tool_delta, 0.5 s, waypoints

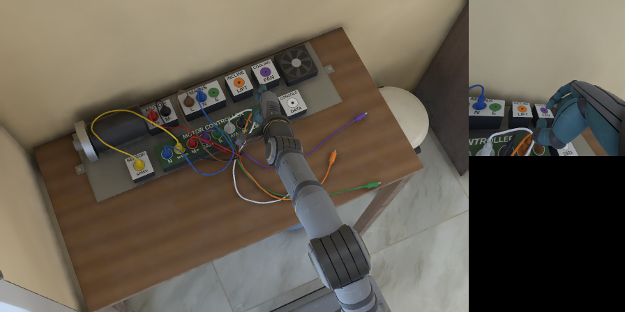R 37 1285 610, -35 86 36, 22 -30 93, 10, tips 14 23 91, 15 56 92, 5 36 62. Base. Camera 1424, -1 94 35, 100 1 0

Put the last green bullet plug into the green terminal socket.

R343451407509432479501t500500500i500500500m500500500 B500500500
